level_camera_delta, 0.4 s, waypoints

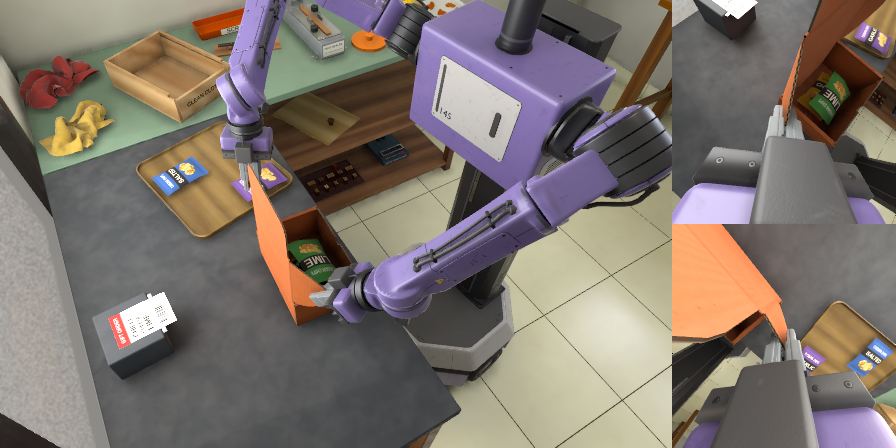R -179 740 701, -2 98 -18, -100 -2 4, 9. L -30 769 443, -62 71 33, 49 2 87, 6. Base. Camera 934, 0 78 62, 100 0 0

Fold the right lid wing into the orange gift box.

R520500495498542500501 L508502524500459501494 B500500500
